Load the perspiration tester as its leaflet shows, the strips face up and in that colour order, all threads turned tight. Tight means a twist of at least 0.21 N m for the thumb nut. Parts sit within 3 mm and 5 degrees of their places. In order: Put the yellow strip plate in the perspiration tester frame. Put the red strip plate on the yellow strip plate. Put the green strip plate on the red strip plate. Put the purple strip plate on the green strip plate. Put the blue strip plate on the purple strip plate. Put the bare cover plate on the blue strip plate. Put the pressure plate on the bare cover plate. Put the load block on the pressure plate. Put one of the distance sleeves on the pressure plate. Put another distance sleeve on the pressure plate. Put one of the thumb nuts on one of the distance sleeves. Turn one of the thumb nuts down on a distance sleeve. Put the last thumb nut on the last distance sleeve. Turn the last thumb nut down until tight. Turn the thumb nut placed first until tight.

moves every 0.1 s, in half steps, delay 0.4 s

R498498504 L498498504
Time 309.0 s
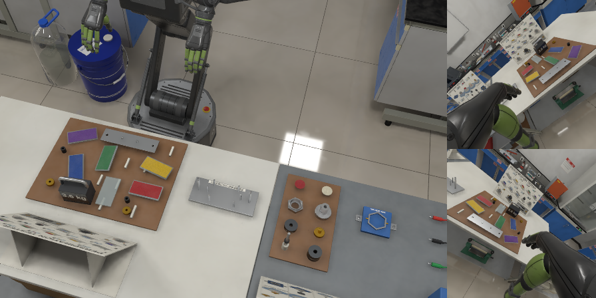C557 R392807564500600501467501406096t515488623i521606624m504606625r487607622l472604602e329776613 L476809546500600500534500594096t515512623i521394624m504394625r487393622l472396602e550776607

hold
R500500504502500496500
R506502507501502492500
R510506511504502486500e496500505
R513508515506504481500e492498507
R517508516509506476500e490500508
R523508522511506470500e487504509
R528510526516508465500e485502513
R532506530518512460500e484502515
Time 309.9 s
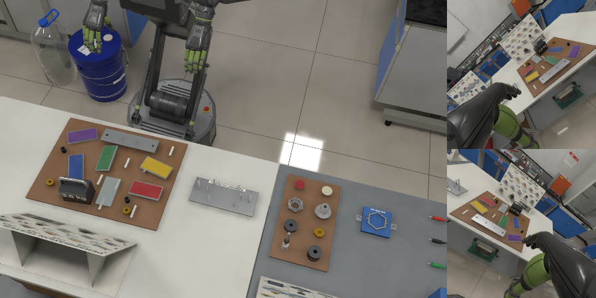C557 R394808566507600503466506406096t515488623i521606624m504606625r487607622l472604602e329777614 L476810546500600501534500594096t515512623i521394624m504394625r487393622l472396602e550776607

R535500534523516455500e482504516
R537494539527520451500e478506519
R541488541531524446500e477506521
R543480541535528441500e474508523
R543468541542530438500e473510525
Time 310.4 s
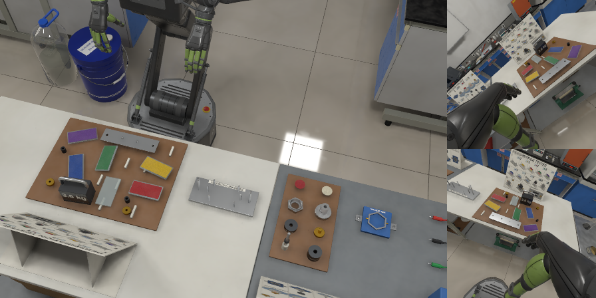C557 R403811572538591515463530412096t515488623i521606624m504606625r487607622l472604602e325777617 L476810546500600501534500594096t515512623i521394624m504394625r487393622l472396602e550776607

R540454538547534436500e474508528
R534442531553540432500e473510531
R528430526560544431500e472510533
R517422516567544429500e474510534
R505414502575546426500e473512536
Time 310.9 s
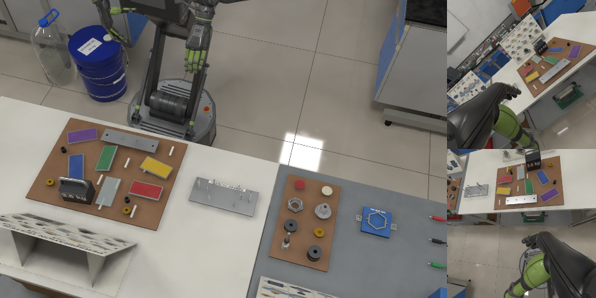C557 R416804583582552524471573439096t515488623i521606624m504606625r487607622l472604602e319779622 L476810546500600500534500594096t515512623i521394624m504394625r487393622l472396602e550776607

R492412490580548426500e472516538
R475412478587548425500e474516539
R458418466592548423500e474514543
R441426456595546422500e476514544
R427438447596544419500e477514545
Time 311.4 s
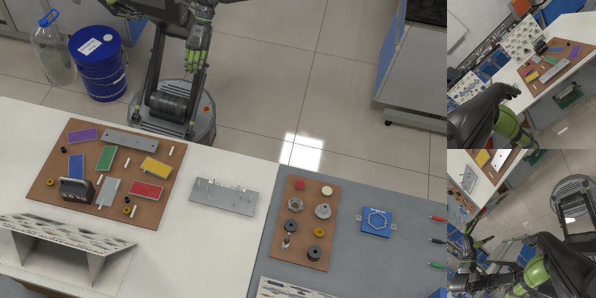C557 R422781585599484493516599500096t515488623i521606624m504606625r487607622l472604602e312781631 L476809546500600501534500594096t515512623i521394624m504394625r487393622l472396602e550776607

R413454441600544416500
R401472437601544412500
R394488439598542410500 L499496502
R392506442593544411500
R400520450585544415500
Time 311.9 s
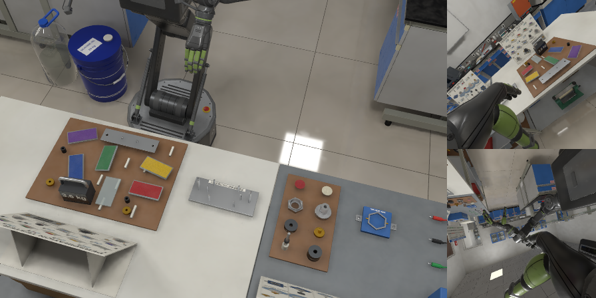C557 R407762570557463427581537545096t515488623i521606624m504606625r487607622l472604602e305784643 L476810546500600501534500594096t515512623i521394624m504394625r487393622l472396602e550776607

R409526459575544422500
R422530469566542433500
R433532478559542443500e502498496
R444532488551542451500e503498488
R454530495545540459500e505494485
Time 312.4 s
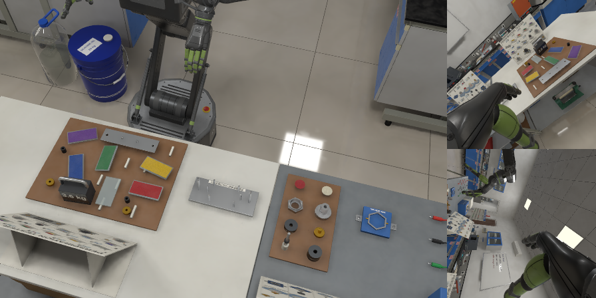C557 R378765553510518402581442498096t515488623i521606624m504606625r487607622l472604602e301786652 L476809546500600501534500594096t515512623i521394624m504394625r487393622l472396602e550776607

R462528502543538464500e507486484
R469528510540534470500e507488484
R474526519538534475500e507488484
R478528523534532478500e507488484
R481524527533530480500e507488484
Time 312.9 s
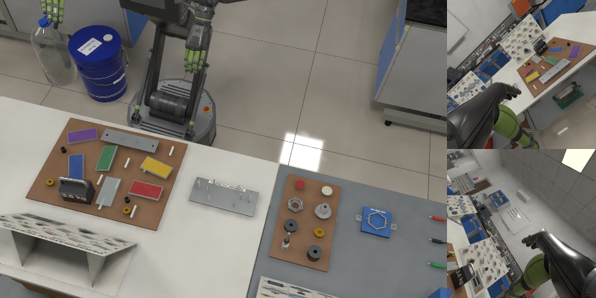C557 R362775548496563423536429440096t515488623i521606624m504606625r487607622l472604602e302785651 L476809546500600500534500594096t515512623i521394624m504394625r487393622l472396602e550776607

R481524531532528484500e507492485
R485522533530526487500e508488486
R487518534527526488500e508488488
R491514533525522489500e508490488
R493512534521520492500e505494489
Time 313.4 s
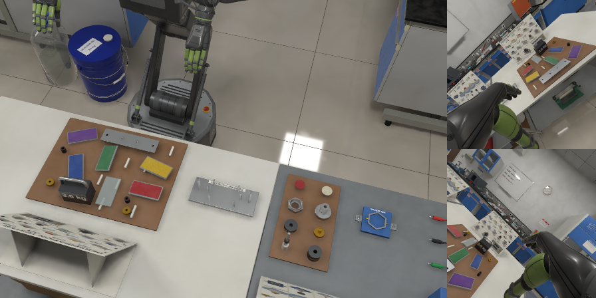C557 R355784554494587450500450413096t515488623i521606624m504606625r487607622l472604602e303782647 L476809546500600500534500594096t515512623i521394624m504394625r487393622l472396602e550776607

R493510530518518495500e505494489
R494508528517514497500e504496491
R496506524514512498500
R497504521510510498500
R497502516508506497500
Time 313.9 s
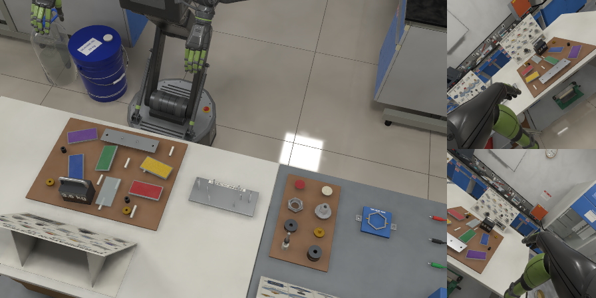C557 R353789563494596472477472407096t515488623i521606624m504606625r487607622l472604602e305780645 L476809546500600500534500594096t515512623i521394624m504394625r487393622l472396602e550776607

R497500512505504498500
hold
hold
hold
hold
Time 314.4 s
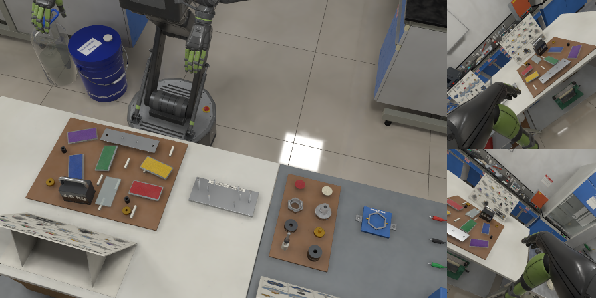C557 R352791569495598483468482407096t515488623i521606624m504606625r487607622l472604602e306779643 L476809546500600501534500594096t515512623i521394624m504394625r487393622l472396602e550776607

hold
R499496506
hold
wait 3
Ri499500500m500491500r500498500
Ri497500500m500470494r500475500l501490505
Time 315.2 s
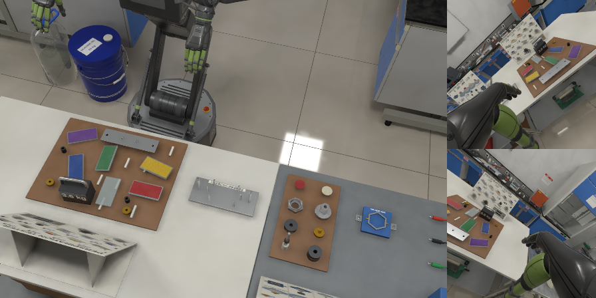C557 R351791569494598484467483407096t515488623i521606624m504606625r487607622l472604602e306779643 L476809546500600501534500594096t515512623i521394624m504394625r487393622l472396602e550776607

Ri495500500m501447474r501445484l504460505
Ri495500500m502450454r502441459l507438483
Rm502471457r502463446l506449456
Rr501488463l503476457
Rr501499485l500498474
Rr501500496l500500494
Rl501500498
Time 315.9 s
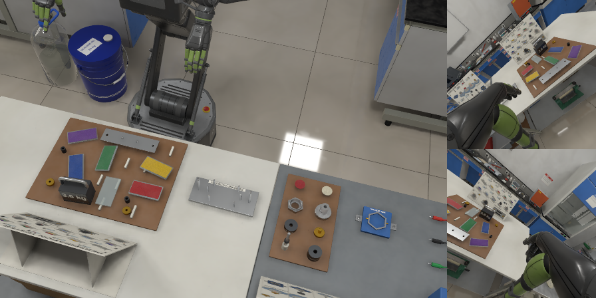C557 R351791569494598484467483407073t515488623i516605624m505547589r489545593l477549598e306779643 L476809546500600501534500594096t515512623i521394624m504394625r487393622l472396602e550776607

Rr500500499l501500498
Rl501500498
Rl500500499 B503502503
Rl500501499 B509508509
B517515517
B525523525
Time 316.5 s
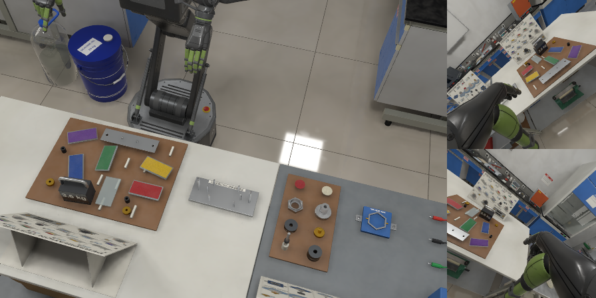C557 R351791569494598484467483407072t515488623i515605624m506544574r490540566l479538561e306779643 L476809546500600501534500594096t515512623i521394624m504394625r487393622l472396602e550776607

B532530533
B538536539
B543540545
B546543548
B548546551
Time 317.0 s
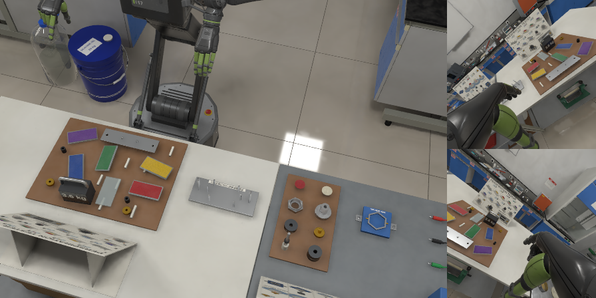C557 R361791556496598483473482405072t515488623i515605624m506544574r490540566l479539560e310779629 L486809540500600500528500596096t515512623i521394624m504394625r487393622l472396602e556776604

B549547552
B549547551
B547544549
B544542546
B540537542
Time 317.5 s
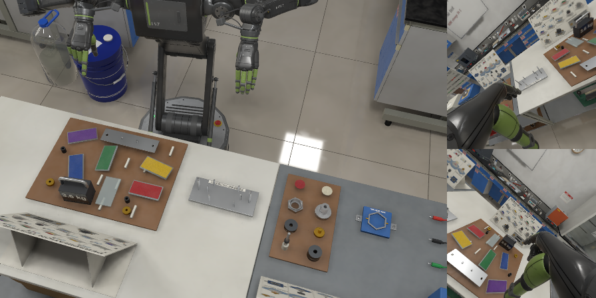C557 R396791514499598483490483402072t515488623i515605624m506544574r490540566l479539560e332779581 L522809521500600500511500599096t515512623i521394624m504394625r487393622l472396602e578776597

B535532536
R493496506500500500500 B528526529
B521519521
B513511513
R493498506
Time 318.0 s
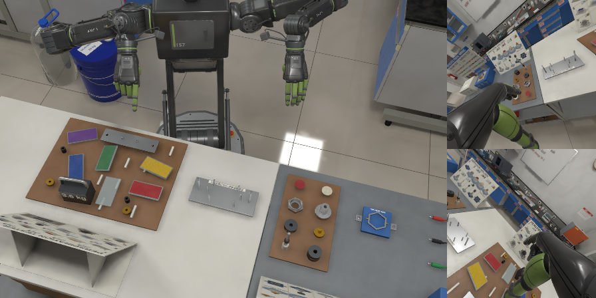C557 R437791481501599483507483402072t515488623i515605624m506544574r490540566l479539560e363779535 L561810509499600500494499600096t515512623i521394624m504394625r487393622l472396602e602776594

hold
hold
hold
hold
hold
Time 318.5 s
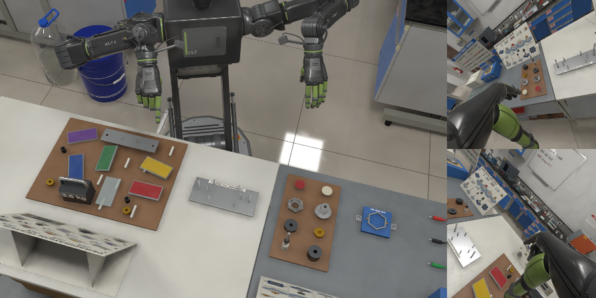C557 R451791472502599483512483402072t515488623i515605624m506544574r490540566l479539560e377779519 L573810507499600500489499599096t515512623i521394624m504394625r487393622l472396602e612776594

hold
hold
hold
R497498503
hold
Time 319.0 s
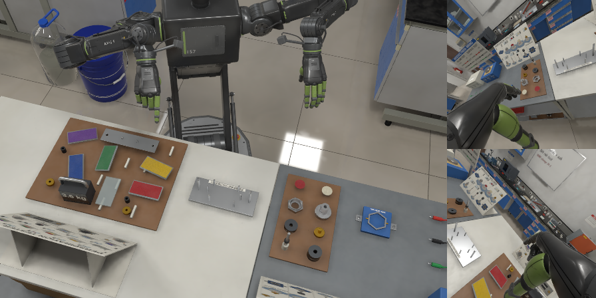C557 R451791472502599483512483402072t515488623i515605624m506544574r490540566l479539560e377779518 L573810507499600501489499599096t515512623i521394624m504394625r487393622l472396602e611776594

hold
hold
L499498502
hold
hold
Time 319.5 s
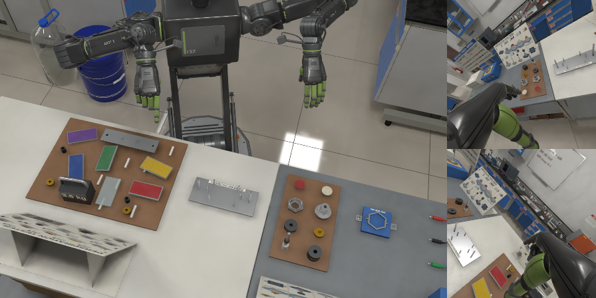C557 R451791472502599483512483402072t515488623i515605624m506544574r490540566l479539560e377779518 L572809507500600500489500599096t515512623i521394624m504394625r487393622l472396602e612776594

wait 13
R497512503500504500500t500502501i500496501 L504500502498496499500
R495532502503510499500t500512502i500483499 L510502502496492498500
R490566498504516500500t500512501i500483497 L521504503493484497500
R488594497506522501500t500513501 L532506501489480495500
R488610497507524499500i500497496 L537508501489476495500
R487612499507526499500i500499498e497540492 L538510499489474495500
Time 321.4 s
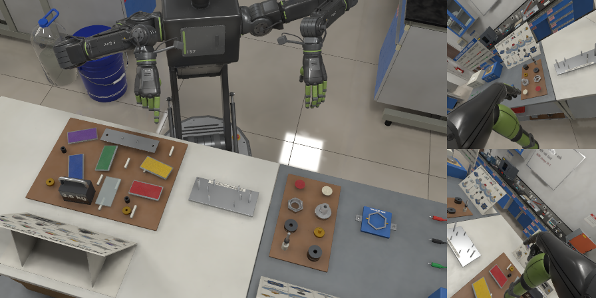C557 R450793472502599483510483402069t515489623i515602624m506544574r490540566l479539560e377779518 L573810507500600500487500599096t515512623i521394624m504394625r487393622l472396602e612776594

R486612498507526499500t500500497e499538493 L537510501487474494500
R486612498507526499500t500500498e502544490 L539508502487476494500
R486614498507524499500t500503495e507544490 L539508502489476495500
R486612496507524499500t500504499i500497500 L539508502489474495500
R486612498507526499500t500510501i500491499m500500498r500500498l500500498 L537510501489474495500
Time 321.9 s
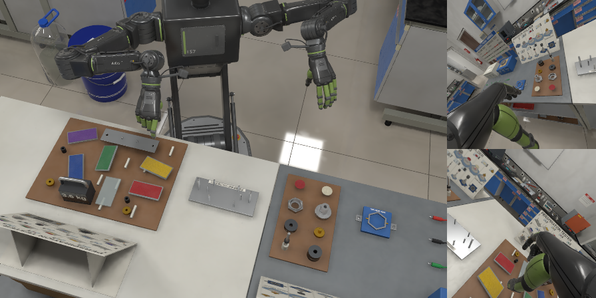C557 R448820471499599489489489401046t515504625i515586620m506544574r490540566l479539560e376788516 L583812506505599491467510594096t515512623i521394624m504394625r487393622l472396602e614785596

R486610498505526498500t500500498i500501500m500499500r499500500l500499500 L534508502489476495500
R487604499505522498500t500503498i500498500m500499500r500500499l500499500 L525506503491482496500
R489592500503518497500t500508497i501494499m500500498r500500498l500500498 L514504502495488496500
R493566501503512499500t500497498i500503500m500501500r500500501l500500501e511528496 L505500502
R496540500500508500500t499495498m500500501l500500501e509512495 L501498503
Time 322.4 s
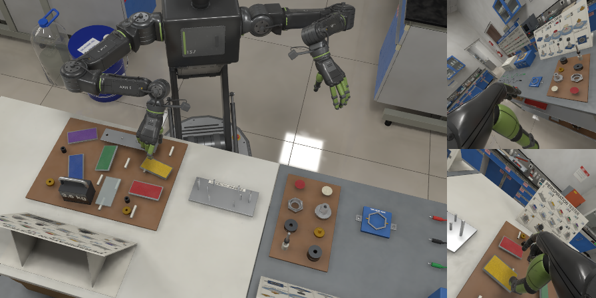C557 R444851470499600497466497406036t515511623i515581619m506544573r490540565l479539559e377801514 L594815506512598482447522582096t515512623i521394624m504394625r487393622l472396602e616801594

R500516500
Rt500497499
Rt500499500
Rt499499500
Rt500500499
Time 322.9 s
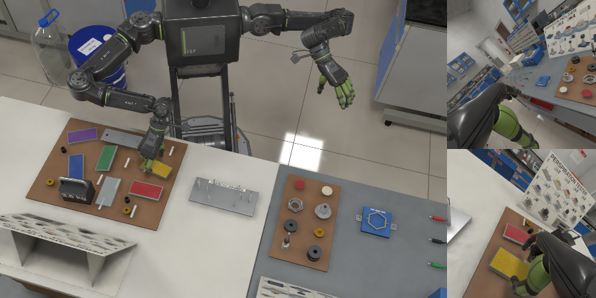C557 R443870470499600499454499411041t515508619i515586619m506543574r490540566l478539560e380811512 L597816505516597480442525577096t515512623i521394624m504394625r487393622l472396602e616806593

R497498501t501500500
Rt501500500
hold
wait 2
L497496503
L496494505
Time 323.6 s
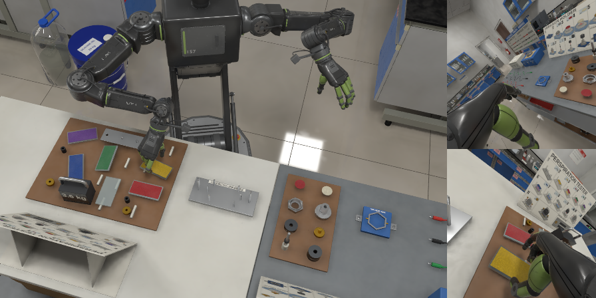C557 R443870470499600499454499411042t515507619i515586619m506543574r490540566l478539560e380811512 L597816506516597480442525577096t515512623i521394624m504394625r487393622l472396602e616806593

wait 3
R498506504
R498514505501498498500
R496528505
R496536505500498500500
R496534505
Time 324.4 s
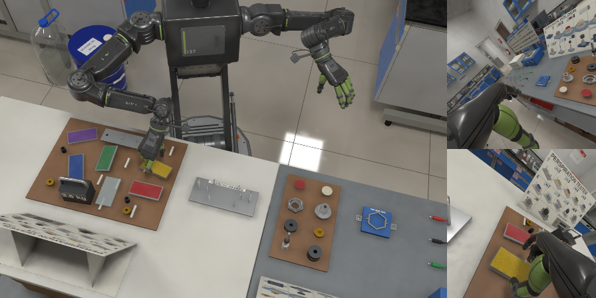C557 R443870470499600499454499411042t515507619i515586619m506543574r490540566l478539560e380811512 L597816506516597480442525577096t515512623i521394624m504394625r487393622l472396602e616806593

R498524504
R499516502
R499510502
hold
hold
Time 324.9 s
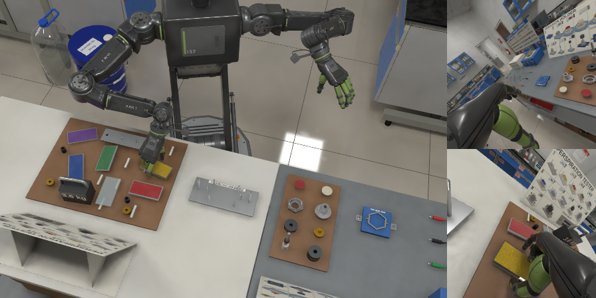C557 R442877471500600500456500410042t515507619i515586619m506543574r490540566l478539560e380814513 L597816506516597480442525577096t515512623i521394624m504394625r487393622l472396602e616806593

hold
R497500501t500505493i500495493
R497504501
Rt500504492i500496492
Rt500502499i500499501
Rt500505503i501494502m500500498r500500498l501501498
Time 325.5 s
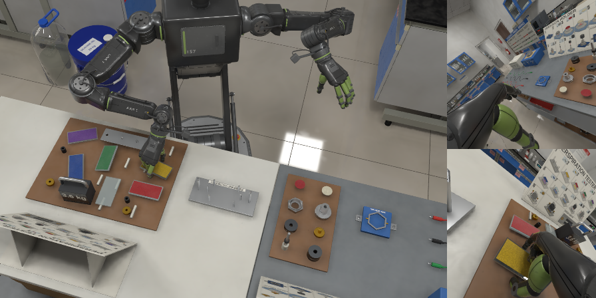C557 R442880471500600500456500410042t515507619i515586619m506543574r490540566l478539560e380816513 L597816506516597480442525577096t515512623i521394624m504394625r487393622l472396602e616806593

Rt500510503i501488501m500500497r500500497
Rt501512500i502486498m500500497l501501497
R499496502t501513498i501487497m500500497r500500497
Rm500500497r500500497l501500498
R499494502m500500497r500500497l500500498
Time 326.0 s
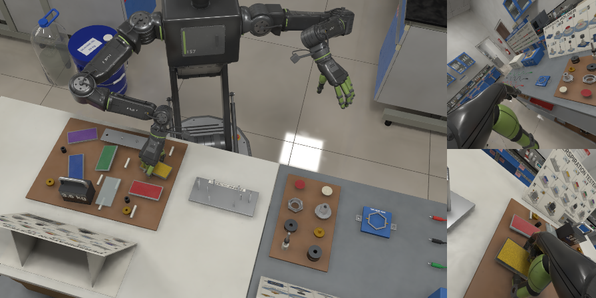C557 R442880471500600500456500410035t515512612i515582614m506543574r490540566l479539559e380816514 L597816506516597480442525577096t515512623i521394624m504394625r487393622l472396602e616806593

R499490502i502488497m500500497r500500497l500500498
R497486501
R497482501m500500497r500501497l500501498
R497478501
R499474502m500500497r500501498l500501498
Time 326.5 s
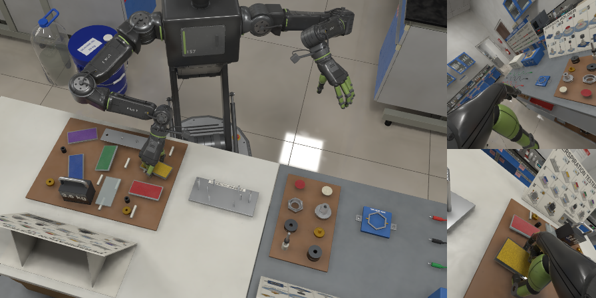C557 R442880471500600500456500410033t515513614i515581614m506543569r490540561l479540555e380816513 L597816506516597480442525577096t515512623i521394624m504394625r487393622l472396602e616806593

R499474502
Rm500501498r500501499l500501498
R497494501
hold
Rm500501500r500501499
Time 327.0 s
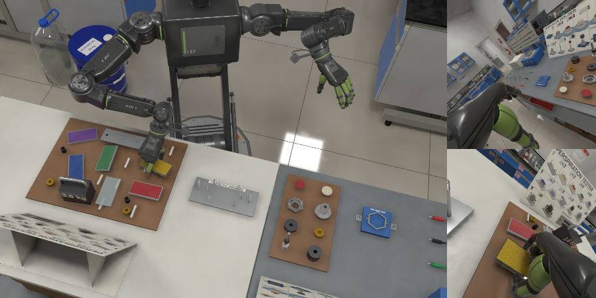C557 R442875471500600500456500410033t515513614i515581614m506543565r490541558l478541552e380814513 L597816506516597480442525577096t515512623i521394624m504394625r487393622l472396602e616806593

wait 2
R499482502t501518496i502482495e502484496
R503466499500498500500t501519496i503481495
R517444492500496500500t501519495r499501500
R536432483500496500500
R563440472502494501500
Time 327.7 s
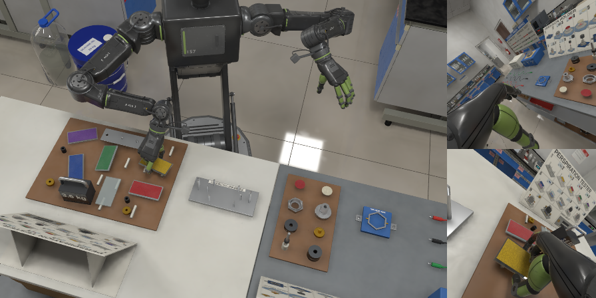C557 R442873471500600500456500410034t515513614i515581614m506545563r490542556l478542551e379813514 L597816506516597480442525577096t515512623i521394624m504394625r487393622l472396602e616806593

R583460463502492501500
R594472457500492500500e585488453
R594476457500494500500e587484458
R596478458498494499500e595488464
R596478458498494499500e592490472
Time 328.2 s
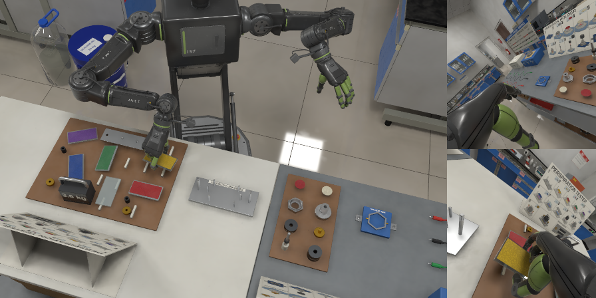C557 R453860466500600500460500409034t515514613i516580614m506545563r490543556l478542551e390807506 L597816506516597480442526577096t515512623i521394624m504394625r487393622l472396602e616806593

R594478457499492497500
R594482457501492498500
R592486458498492499500
R586498460498494499500
R572524467498494499500t503518497i502481494
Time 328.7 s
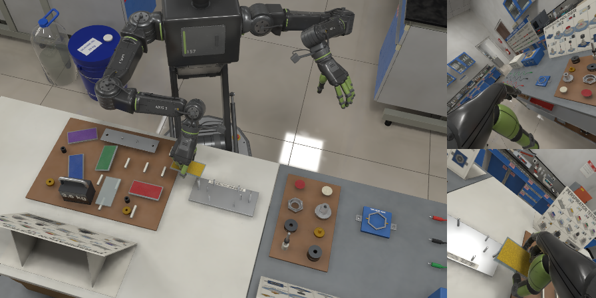C557 R476854455499600501464500407034t515514613i516581614m506545563r490543556l478542551e410804498 L597815506516597480442526577096t515512623i521394624m504394625r487393622l472396602e616806593

R555546475498494499500e567522506
R532562484498494499500e543528506
R513562491499496497500e522530505
R501554498
R497532501498498499500
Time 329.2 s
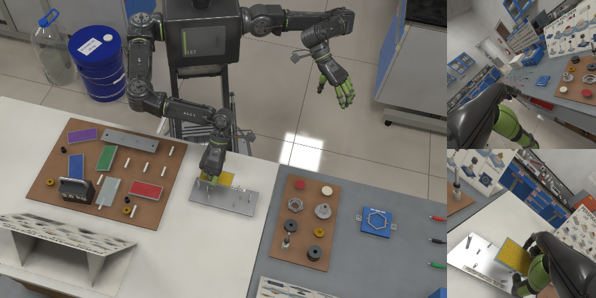C557 R501854445499600501471501404034t515514613i516580614m506545563r490543556l478542551e435804496 L597816506516597480442525577096t515512623i521394624m504394625r487393622l472396602e616805593

R497514503
hold
hold
L497498501
hold
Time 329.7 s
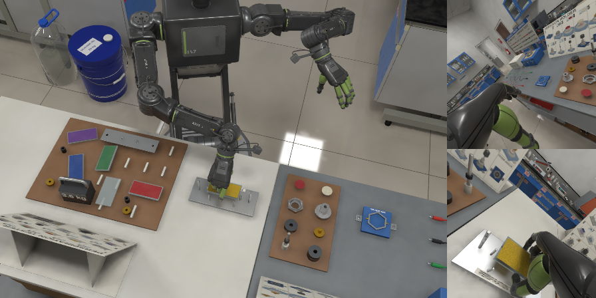C557 R506868442500600501474501403034t516513613i515580614m506545563r490543556l478542551e441811498 L597816506516597480442525577096t515512623i521394624m504394625r487393622l472396602e616805593

hold
Rt500519496
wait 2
R498502504
R498506505501498503500
R498506505
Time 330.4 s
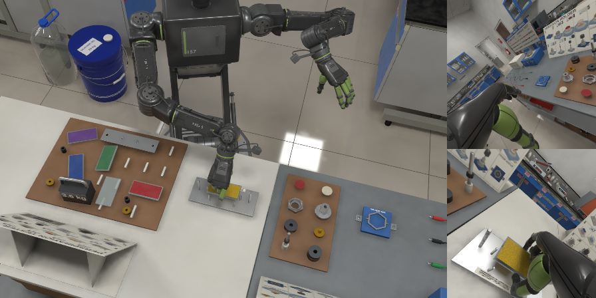C557 R505869442500600501474501403034t516513613i515580614m506545563r490543556l478542551e441811498 L597816506516597480442525577096t515512623i521394624m504394625r487393622l472396602e616805593

R498504504500500500500
R498506504
R497510501
R497512501
R497512501
